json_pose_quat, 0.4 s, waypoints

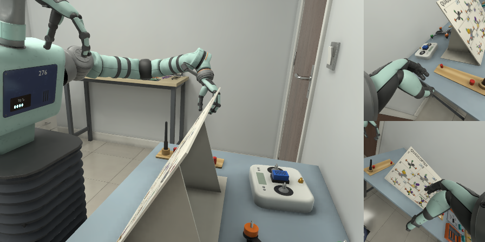R 355 -113 358, -8 0 -100, 100 0 -8, 81, tips 13 -10 103, 18 89 104, 3 90 105. L 575 301 141, -16 -34 -93, -91 41 0, 28, tips 12 -19 104, 20 -59 105, 5 -60 105. Base. Camera 768 -599 402, -28 91 -32, 95 31 4
{"right": {"position": [0.355, -0.113, 0.358], "rotation": [0.030, -0.706, -0.707, 0.029], "gripper": 0.081, "thumb": [0.013, -0.010, 0.103], "index": [0.018, 0.089, 0.104], "middle": [0.003, 0.090, 0.105]}, "left": {"position": [0.575, 0.301, 0.141], "rotation": [0.161, 0.533, -0.825, 0.102], "gripper": 0.028, "thumb": [0.012, -0.019, 0.104], "index": [0.020, -0.059, 0.105], "middle": [0.005, -0.060, 0.105]}, "base": [0.000, 0.000, 0.000]}

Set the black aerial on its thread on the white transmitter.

{"right": {"position": [0.358, -0.113, 0.357], "rotation": [0.031, -0.706, -0.707, 0.030]}, "left": {"position": [0.577, 0.301, 0.139], "rotation": [0.162, 0.533, -0.824, 0.101], "thumb": [0.013, -0.019, 0.104], "middle": [0.005, -0.059, 0.105]}, "base": [-0.012, -0.010, 0.050]}
